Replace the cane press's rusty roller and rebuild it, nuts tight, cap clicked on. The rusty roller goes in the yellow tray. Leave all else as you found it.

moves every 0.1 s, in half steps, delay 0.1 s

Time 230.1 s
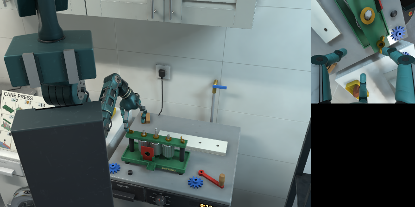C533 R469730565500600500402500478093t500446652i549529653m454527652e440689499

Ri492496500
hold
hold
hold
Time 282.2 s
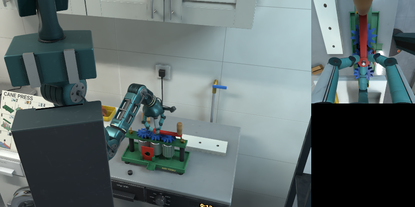C533 R498724541508600497426504433021t500482651i518510651m485509651e449697480

R500500500t501528482i465475467m527488483
R500500500500500500500t501517491i478484485m516493492
R500498500t500502499i497498499m502499499
Rt500499500i501500500m499500500
R500498500t500499500m499501500
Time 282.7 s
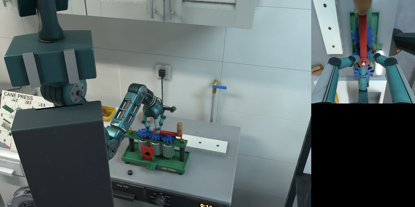C533 R498724541508600497426504433022t500481651i518511652m484509651e449697480

R500496500t500499500i501500500m499501500
Rt500498500i501501500m498501500
R500490500t500491500i507504499m492505500
R498476499t500484501i513507500m486508501
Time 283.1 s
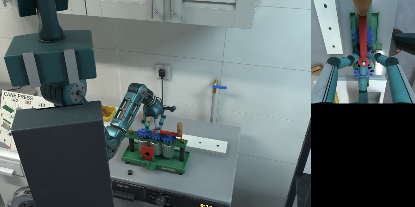C533 R498723541508600497426504433027t500479652i520512652m482510651e449696480

R497462496500504500500t500485501m486508501
R498452487502510501500
R494460469502518501500
R488486446501526503500
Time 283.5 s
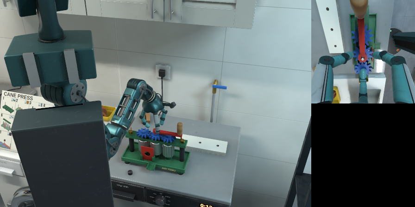C533 R497717540508600498424505435057t500463652i532518652m468518652e450696482

R476514435501532503500
R458530439501536503500
R436538449501538503500
R422542460501538503500
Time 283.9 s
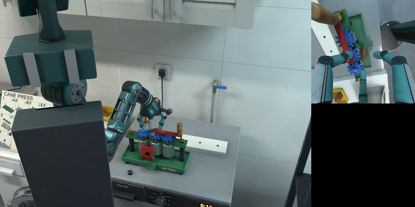C533 R491718527506600498411504455060t500462653i533519652m467519652e443700473

R417552468501534503500
R419564474501528503500
R430578478503518504500
R446592482503510504500
